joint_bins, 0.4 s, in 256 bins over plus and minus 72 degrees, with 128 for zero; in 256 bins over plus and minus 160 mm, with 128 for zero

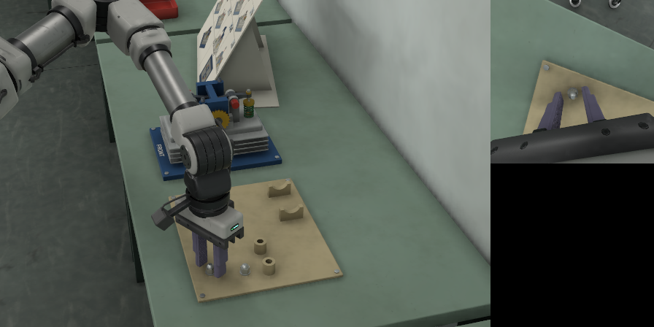R joints -30 102 109 128 91 68 -111, 560 -186 876, 0 0 -100, -25 97 0, 32. Torso joints 690. Base. Camera 82 -1001 1695, 47 69 -55, 83 -56 -1

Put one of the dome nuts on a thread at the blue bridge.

128 127 129 128 129 128 128 75 128 128 128 128
